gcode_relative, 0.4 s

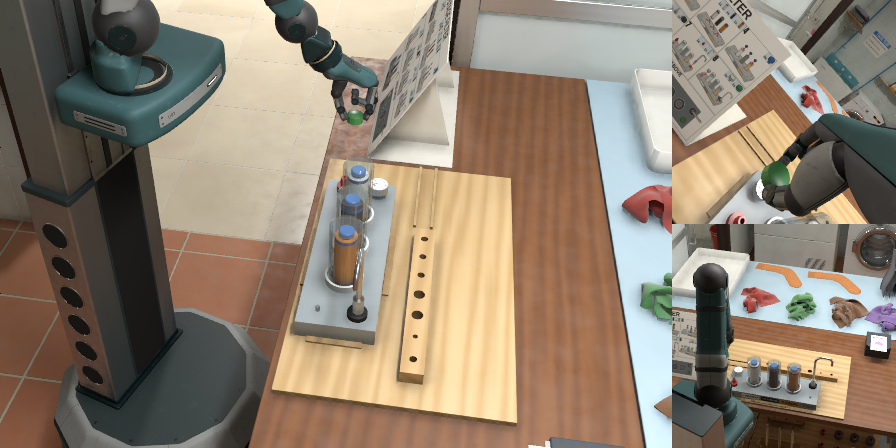R 408 213 212, 0 0 -100, 87 49 0, 15, tips 15 27 124, 15 68 125, 6 45 63. Base. Camera 923 -1009 1096, -31 68 -66, 90 43 3

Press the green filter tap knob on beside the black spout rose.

G91 G1 X53.0 Y-74.6 Z9.8 A0.3 B0.3 C-12.3 S0.1
